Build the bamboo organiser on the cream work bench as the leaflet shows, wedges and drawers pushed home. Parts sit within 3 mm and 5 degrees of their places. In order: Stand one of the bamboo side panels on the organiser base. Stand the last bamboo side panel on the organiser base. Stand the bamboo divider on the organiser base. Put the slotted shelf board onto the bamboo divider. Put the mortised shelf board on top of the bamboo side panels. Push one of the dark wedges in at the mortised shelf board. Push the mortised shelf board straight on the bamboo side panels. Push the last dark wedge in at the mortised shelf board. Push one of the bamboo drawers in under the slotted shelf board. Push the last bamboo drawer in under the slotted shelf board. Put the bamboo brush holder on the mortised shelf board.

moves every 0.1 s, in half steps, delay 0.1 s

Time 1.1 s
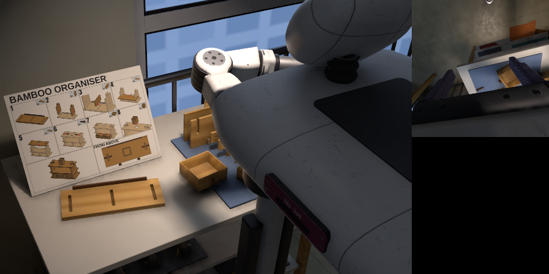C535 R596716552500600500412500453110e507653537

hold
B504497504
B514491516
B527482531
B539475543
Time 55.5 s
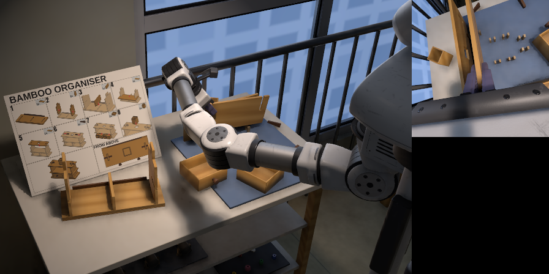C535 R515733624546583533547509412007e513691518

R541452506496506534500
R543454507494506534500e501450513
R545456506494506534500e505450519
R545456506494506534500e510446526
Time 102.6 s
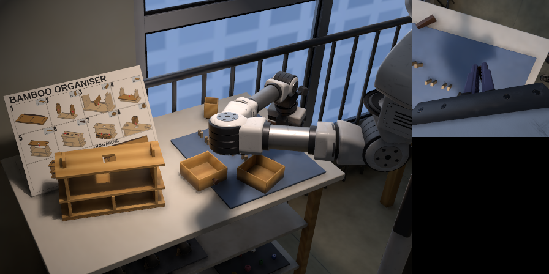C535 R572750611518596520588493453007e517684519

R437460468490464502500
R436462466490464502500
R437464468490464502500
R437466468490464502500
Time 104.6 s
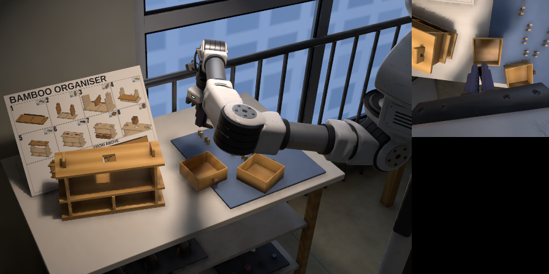C535 R499716575487599503560505580007e521657484

R431486464501462508500
R428488463501462508500
R428490463502464510500
R428492463504464509500
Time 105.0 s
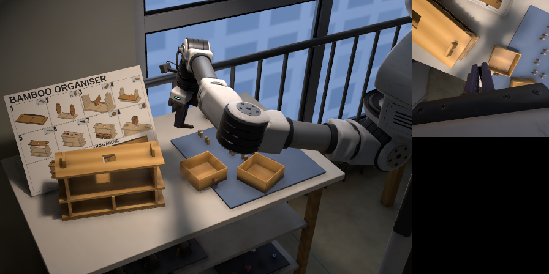C535 R483713568481598499535507593007e522655481

R428498463504464511500
R429506465504464511500
R432516466504464511500
R436526466504464511500
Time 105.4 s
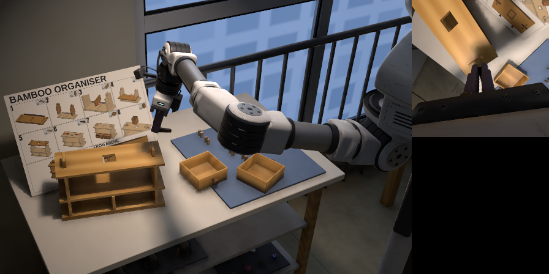C535 R468714560474597496508506600007e522655481

R444540472506464511500
R458550480506466511500
R474550488505474509500
R487538494505482507500
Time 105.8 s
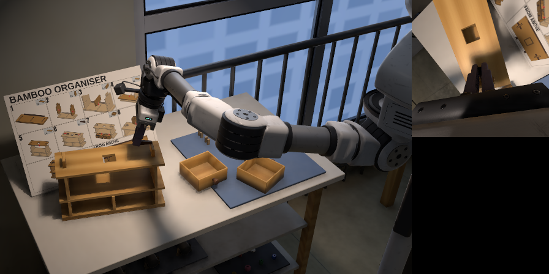C535 R456724555468595493480501598007e521660481

R495520498501490504500
R499506498
hold
hold
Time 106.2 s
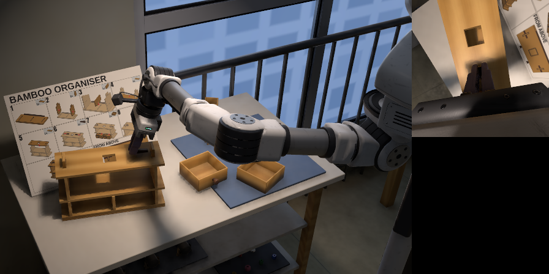C535 R456727555467594492476500597006e521661481

R503502501
R505506502
R508506503
R508504503
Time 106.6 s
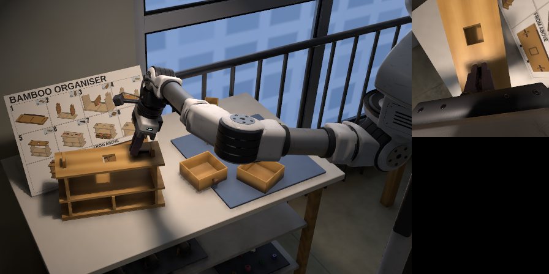C535 R457728555467594492476500597006e521662481

R507500502
R507500502
hold
R502500499
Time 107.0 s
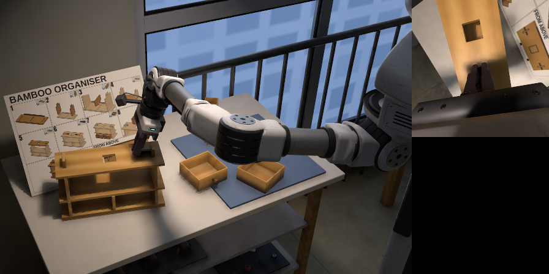C535 R458728555467594492476500597006e521662481

R502500499
R502500499
R502500499
R504500500
